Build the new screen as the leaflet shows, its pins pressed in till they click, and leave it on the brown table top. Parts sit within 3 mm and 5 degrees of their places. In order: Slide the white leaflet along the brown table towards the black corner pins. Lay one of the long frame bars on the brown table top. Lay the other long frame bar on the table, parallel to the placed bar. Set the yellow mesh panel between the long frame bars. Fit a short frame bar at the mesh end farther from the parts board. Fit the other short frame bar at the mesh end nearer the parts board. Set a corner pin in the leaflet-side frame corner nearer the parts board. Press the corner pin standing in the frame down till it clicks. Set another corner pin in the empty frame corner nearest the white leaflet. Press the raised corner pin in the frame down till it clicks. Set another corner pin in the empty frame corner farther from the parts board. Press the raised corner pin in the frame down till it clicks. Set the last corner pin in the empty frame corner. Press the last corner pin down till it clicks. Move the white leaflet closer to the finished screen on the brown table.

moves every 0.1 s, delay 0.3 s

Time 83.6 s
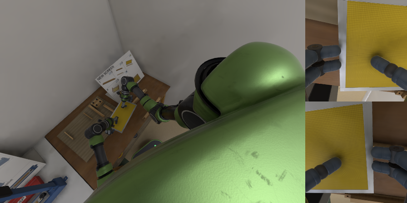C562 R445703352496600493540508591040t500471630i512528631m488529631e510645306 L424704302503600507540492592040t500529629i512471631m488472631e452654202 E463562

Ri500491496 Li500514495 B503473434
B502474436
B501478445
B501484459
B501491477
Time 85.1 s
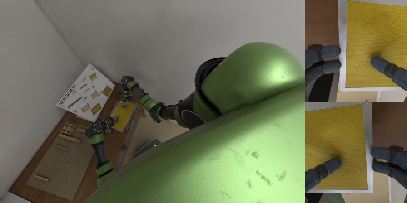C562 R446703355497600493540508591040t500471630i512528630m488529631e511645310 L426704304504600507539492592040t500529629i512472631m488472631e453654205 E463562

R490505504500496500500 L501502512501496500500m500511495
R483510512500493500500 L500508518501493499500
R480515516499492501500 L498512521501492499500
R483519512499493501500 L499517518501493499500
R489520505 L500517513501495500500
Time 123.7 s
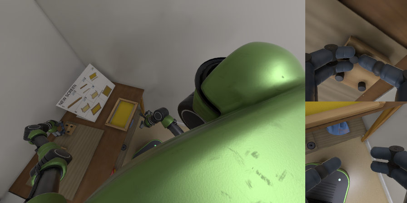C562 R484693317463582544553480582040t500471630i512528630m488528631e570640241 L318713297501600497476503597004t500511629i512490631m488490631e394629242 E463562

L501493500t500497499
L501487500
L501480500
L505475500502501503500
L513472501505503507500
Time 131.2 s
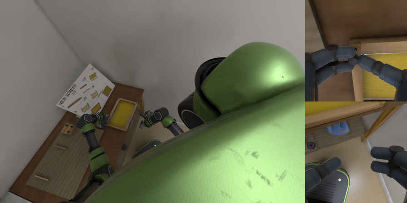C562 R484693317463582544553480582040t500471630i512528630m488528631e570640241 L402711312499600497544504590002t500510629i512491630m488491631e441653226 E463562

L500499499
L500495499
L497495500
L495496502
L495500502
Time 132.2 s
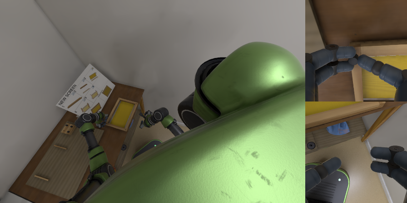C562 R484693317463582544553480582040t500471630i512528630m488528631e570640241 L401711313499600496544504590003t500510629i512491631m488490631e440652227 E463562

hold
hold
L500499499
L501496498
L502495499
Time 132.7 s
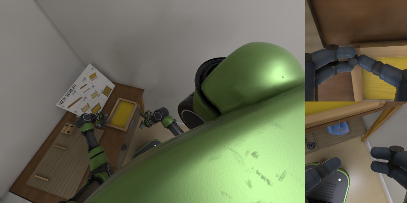C562 R484693317463582544553480582040t500471630i512528630m488528631e570640241 L400711313499600497544504590002t500510629i512491630m488491630e440652227 E463562

L504496499
L504499500
L503502499
L501504499
L500505499
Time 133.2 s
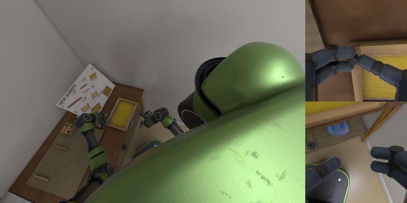C562 R484693317463582544553480582040t500471630i512528630m488528631e570640241 L401710313499600496544504590003t500510629i512491631m488490631e441653227 E463562

hold
L501503500
hold
hold
L500503499
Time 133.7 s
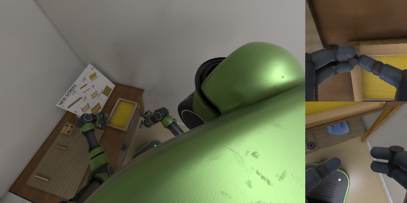C562 R484693317463582544553480582040t500471630i512528630m488528631e570640241 L401711313499600497544504590002t500510629i512491630m488491631e441653227 E463562

hold
hold
L501499499
L501495498
hold
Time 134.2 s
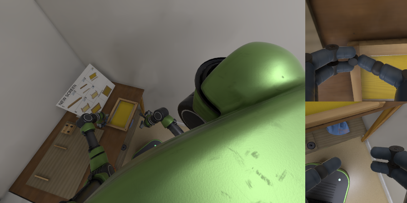C562 R484693317463582544553480582040t500471630i512528630m488528631e570640241 L401711313499600497544504590002t500510628i512491630m488491630e441653227 E463562

L502496498
L502499499
L502502499
L501504499
L501504499
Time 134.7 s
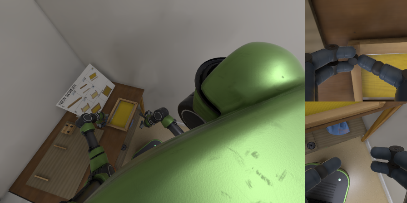C562 R484693317463582544553480582040t500471630i512528630m488528631e570640241 L402710313499600496544504590003t500510629i512491631m488490631e441653226 E463562

L500503499
L500503499
hold
hold
L501499499
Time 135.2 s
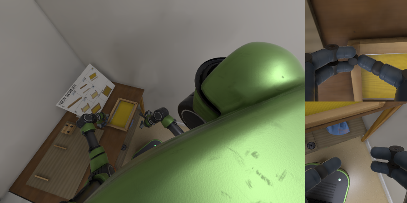C562 R484693317463582544553480582040t500471630i512528630m488528631e570640241 L402711313499600497544504590002t500510629i512491630m488491631e441653226 E463562

L500495499
L499495498
L497496497
L497500497
L499502498
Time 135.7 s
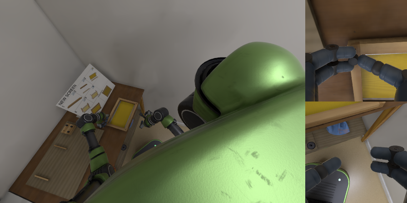C562 R484693317463582544553480582040t500471630i512528630m488528631e570640241 L402711313499600496544504590002t500510629i512491631m488490631e441653226 E463562

L500504499
L500504499
L500503499
L500503499
hold
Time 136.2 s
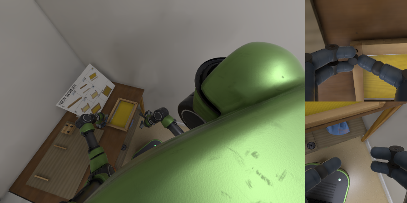C562 R484693317463582544553480582040t500471630i512528630m488528631e570640241 L401711312499600496544504590003t500510629i512491631m488490631e441653226 E463562

hold
L500499499
L500495498
L501495498
L502496498
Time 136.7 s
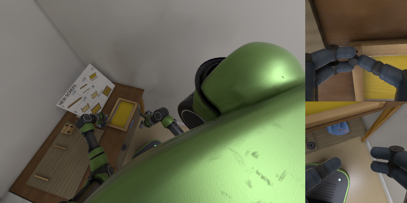C562 R484693317463582544553480582040t500471630i512528630m488528631e569640241 L401711313499600497544504590002t500510629i512491630m488491630e441653226 E463562

L503500498
L502502499
L501504499
L501504499
L500503499
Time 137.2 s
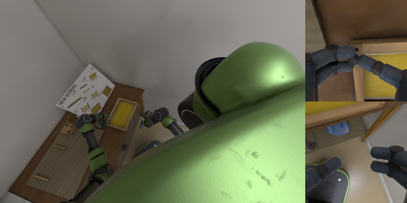C562 R484693317463582544553480582040t500471630i512528630m488528631e570640241 L401710312499600496544504590003t500510629i512491631m488490631e441653226 E463562

L501503499
hold
hold
hold
L500498499
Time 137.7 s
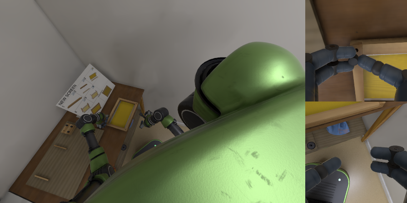C562 R484693317463582544553480582040t500471630i512528630m488528631e570640241 L401711312499600497544504590002t500510629i512491630m488491631e441653226 E463562

L500495499
L502495499
L504496500
L504500499
L503502499
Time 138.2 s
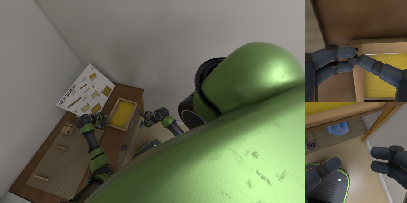C562 R484693317463582544553480582040t500471630i512528630m488528631e570640241 L402711312499600496544504590002t500510629i512491631m488490631e441653226 E463562

L501504499
L501504500
L500504500
hold
hold
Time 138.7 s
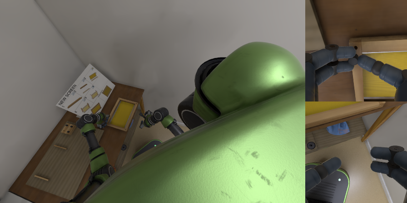C562 R484693317463582544553480582040t500471630i512528630m488528631e570640241 L403711312499600496544504590002t500510629i512491631m488490631e442653225 E463562

hold
L500499499
L500495499
L497495502
L495496504
L495499504
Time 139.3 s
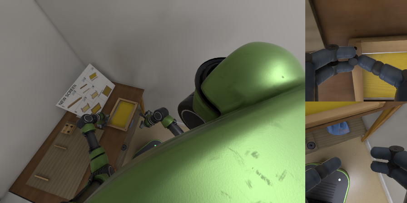C562 R484693317463582544553480582040t500471630i512528630m488528631e570640241 L402711312499600496544504590002t500510629i512491630m488491631e441653226 E463562

L497502502
L499504500
L500504499
L501503499
L501503499
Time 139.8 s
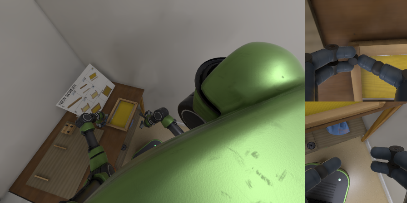C562 R484693317463582544553480582040t500471630i512528630m488528631e570640241 L401711313499600496544504590003t500510629i512491631m488490631e440652227 E463562

hold
hold
L501499499
L500495498
L500495497
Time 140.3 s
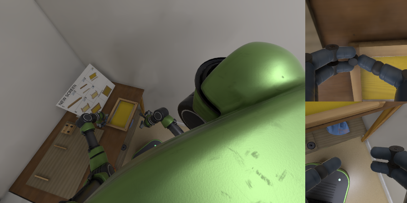C562 R484693317463582544553480582040t500471630i512528630m488528631e570640241 L401711314499600497544504590002t500510629i512491630m488491631e440652227 E463562

L499496496
L499499496
L499502497
L500504499
L500504499
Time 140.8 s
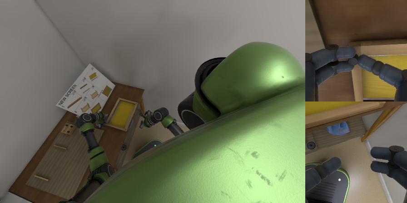C562 R484693317463582544553480582040t500471630i512528630m488528631e570640241 L401710313499600496544504590003t500510629i512491631m488490631e441653227 E463562

L500503500
hold
hold
hold
L501499499
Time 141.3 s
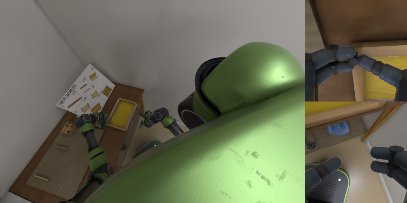C562 R484693317463582544553480582040t500471630i512528630m488528631e570640241 L400711313499600497544504590002t500510629i512491630m488491631e440653227 E463562

L501495499
L505495499
L508496500
L508500499
L504502499
L502504499
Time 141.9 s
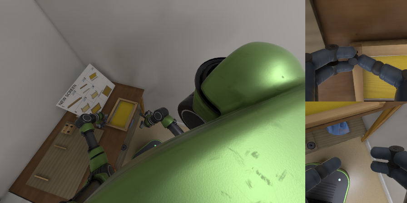C562 R484693317463582544553480582040t500471630i512528630m488528631e570640241 L401711313499600496544504590003t500510629i512491631m488490631e441653226 E463562

L501504500
L500503500
L500503499
hold
hold
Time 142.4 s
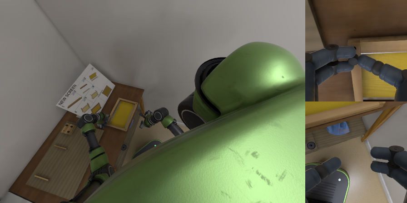C562 R484693317463582544553480582040t500471630i512528630m488528631e570640241 L403711313499600496544504590002t500510629i512491631m488491631e441653226 E463562

L501498499
L500495499
L499495497
L498496496
L499500496
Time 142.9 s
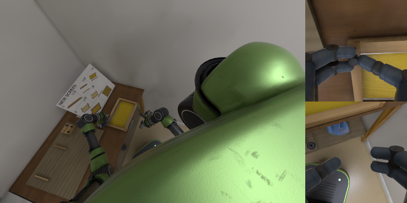C562 R484693317463582544553480582040t500471630i512528630m488528631e569640241 L402711313499600497544504590002t500510629i512491630m488491631e441653226 E463562

L500502497
L501504499
L501504499
hold
L500503499
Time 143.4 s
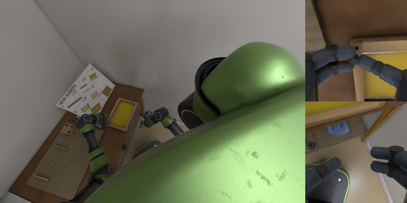C562 R484693317463582544553480582040t500471630i512528630m488528631e570640241 L402711312499600496544504590003t500510629i512491631m488490631e442653225 E463562

hold
hold
hold
L500496500
L499490501
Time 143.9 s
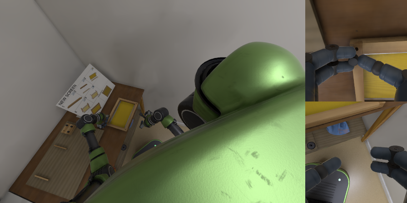C562 R484693317463582544553480582040t500471630i512528630m488528631e569640241 L402712312499600497544504590002t500510629i512491630m488491630e441653225 E463562

L499485502
L499483502
L500486501
hold
L500496499
hold
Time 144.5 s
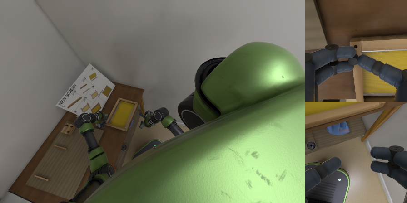C562 R484693317463582544553480582040t500471630i512528630m488528631e570640241 L402707312499600497544504590003t500510629i512491631m488490631e441653226 E463562

hold
hold
L500500500500502500500
L501500500500504500500
L501501499500506500500
L501501499500507500500
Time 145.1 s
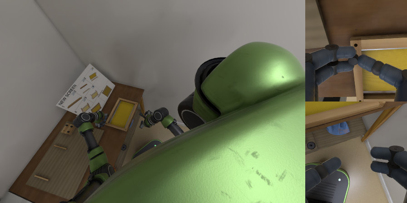C562 R484693317463582544553480582040t500471630i512528630m488528631e570640241 L402706313499600496544504590003t500510629i512491631m488490631e441653226 E463562

L500502499500508500500
L500501499500508500500
L500502499500508500500
L501501499501508500500
L501501499501509500500
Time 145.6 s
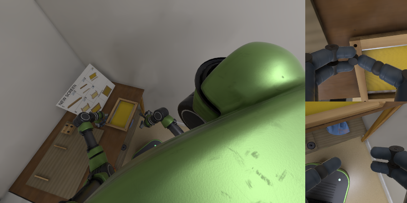C562 R484693317463582544553480582040t500471630i512528630m488528631e570640241 L402706313499600496552504585003t500510629i512491631m488490631e440652227 E463562

L501501499500509500500
L500501499500508500500
L500501499500508500500
L500501499500508500500t500499499i500503498m500503498
L501501499500508500500
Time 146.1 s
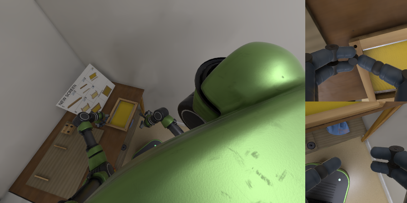C562 R484693317463582544553480582040t500471630i512528630m488528631e570640241 L402707312498600497562503578003t500510629i512491631m488490631e439652228 E463562

L501502499500508500500
L501502499500508500500
L501502499500508500500
L501501499500508500500
L500501499500509500500
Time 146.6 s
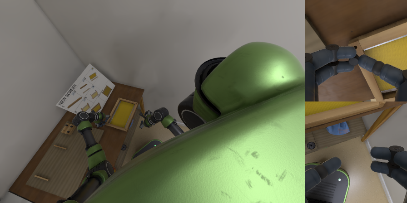C562 R484693317463582544553480582040t500471630i512528630m488528631e570640241 L402708312498600497571503570003t500511629i512492630m488491630e438652229 E463562

L500501500500509500500
L500501500500508500500
L501501500500508500500i500501499m500502499
L501501499500508500500
L501501499500508500500
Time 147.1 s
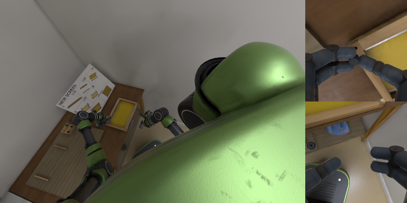C562 R484693317463582544553480582040t500471630i512528630m488528631e570640241 L402709312497600498579503561003t500511629i512492630m488491630e437651231 E463562

L501501499500508500500
L501501499500508500500
L500501499501507500500
L500500499501505500500
L500500499500503500500
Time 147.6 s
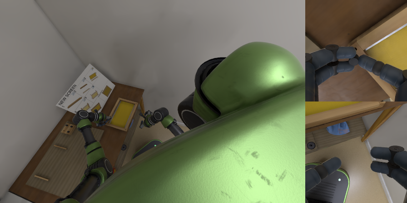C562 R484693317463582544553480582040t500471630i512528630m488528631e570640241 L402710312497600498586503551003t500511629i512491630m488491630e436651233 E463562

hold
hold
hold
L501501499
L501504499
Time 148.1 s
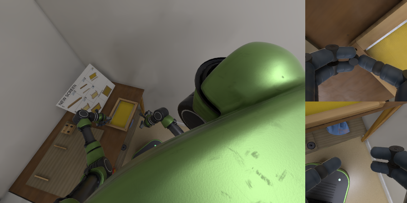C562 R484693317463582544553480582040t500471630i512528630m488528631e570640241 L402710312497600498589503546003t500511629i512491630m488491630e436650234 E463562

L501505499
L500505499
L500504499
hold
hold
hold
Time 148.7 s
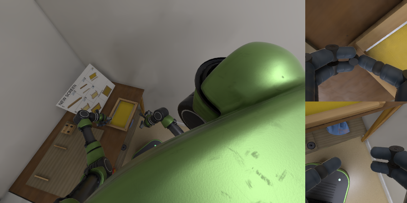C562 R484693317463582544553480582040t500471630i512528630m488528631e570640241 L402712312497600498589503546003t500511629i512491630m488491630e436650234 E463562

L501501499
L501502499
hold
L501502500
hold
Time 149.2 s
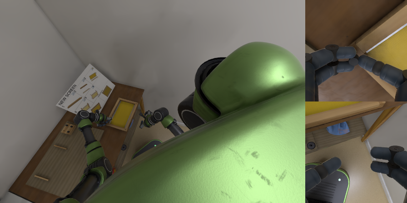C562 R484693317463582544553480582040t500471630i512528630m488528631e570640241 L402713312497600498589503546003t500511629i512491630m488491630e436650234 E463562

hold
L500500499
Lt500497499i500501501m500501500
hold
hold
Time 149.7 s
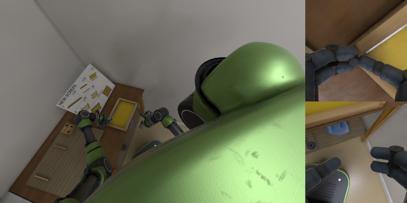C562 R484693317463582544553480582040t500471630i512528630m488528631e570640241 L402713313497600498589503546003t500511629i512491630m488491630e435650234 E463562

Lt500499500i500501500
Lt500501500i500500499m500501500
Lt500502500i500499500m500499500
Lt500503500i500497500m500497500
Lt500504500i500496500m500496500
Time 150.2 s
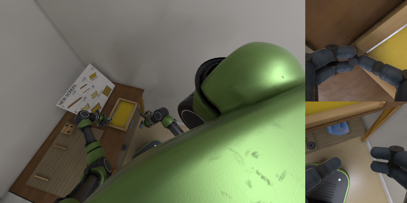C562 R484693317463582544553480582040t500471630i512528630m488528631e570640241 L402713312497600498589503546003t500511629i512491630m488491630e435650234 E463562

Lt500503500
Lt500501500i500497500
Lm500498500
L501497500
L501491500t500501500
L502489500
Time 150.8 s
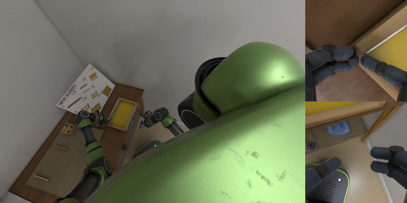C562 R484693317463582544553480582040t500471630i512528630m488528631e570640241 L402713312497600498589503546012t500515629i512486630m488486630e436650234 E463562

hold
hold
hold
hold
Lt500496500i500505500m500505500
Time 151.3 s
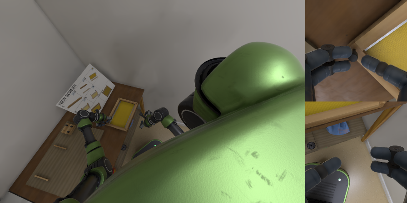C562 R484693317463582544553480582040t500471630i512528630m488528631e570640241 L402711313497600498589503546013t500516629i512486630m488485630e436650234 E463562

hold
Lt500496500m500505500
Lt500496500i500505500m500505500
Lt500496500i500505500m500505500
Lt500496500i500505500m500505500
L500501499t500499499i500501499m500501499
L500504499t500498498i500501498m500502498
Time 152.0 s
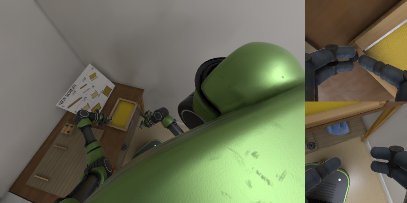C562 R484693317463582544553480582040t500471630i512528630m488528631e570640241 L402711313497600498589503546003t500511629i512491630m488491631e436650234 E463562

L500508499t500496498i500502499m500503498
L501510498
L501512498
L501514498500501500500
L501516498
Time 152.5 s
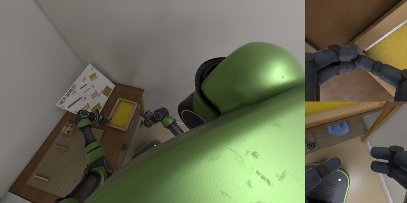C562 R484693317463582544553480582040t500471630i512528630m488528631e570640241 L402711313497600498589503546000t500509628i512494629m488494630e435650234 E463562

L501518498
L501516498
hold
L502508498
L501502499
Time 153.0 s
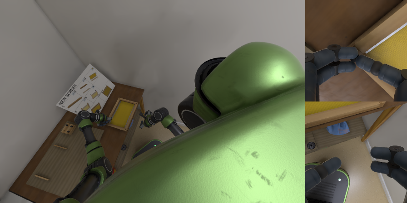C562 R484693318463582544553480582040t500471630i512528630m488528631e569641242 L401714313497600499589503545000t500508628i512494629m488493630e435650234 E463562

L501500499499500500500t500496499i500504499m500505499
L501499500
hold
Lt500496498i500504499m500505498
Lt500496498i500504499
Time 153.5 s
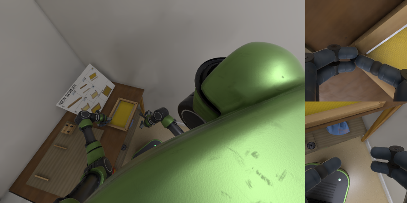C562 R484693317463582544553480582040t500471630i512528630m488528631e570641241 L402714313497600499589503545000t500508628i512494630m488493630e435650234 E463562

L500500499t500495497i500504498m500504498
Lt500495497i500504498m500504498
Lt500494497i500504498m500505498
hold
L500500498t500496499i500503499m500503499
